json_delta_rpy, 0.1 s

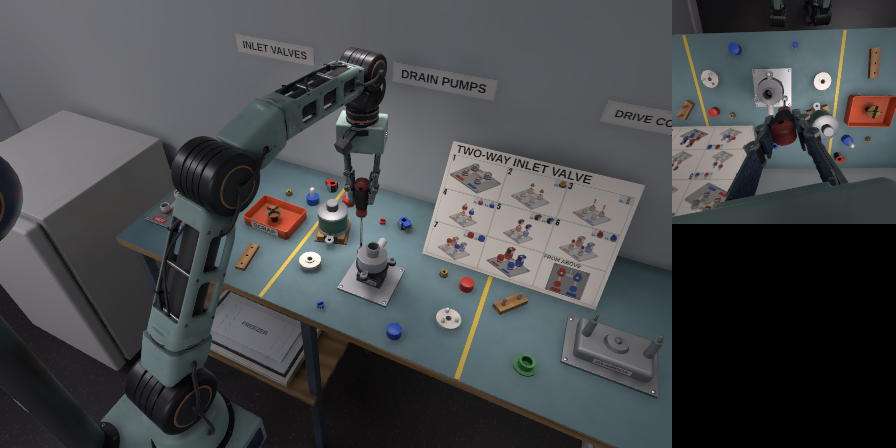R 550 -96 251, -1 -1 -100, -24 97 -1, 31. Base. Camera -159 -410 868, 65 35 -68, 45 -89 -2

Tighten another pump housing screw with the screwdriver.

{"arm": {"position": {"x": 0.0, "y": -0.4, "z": 0.1}, "rotation": {"roll": 0.0, "pitch": 0.0, "yaw": 12.0}, "grip": 0.00}}
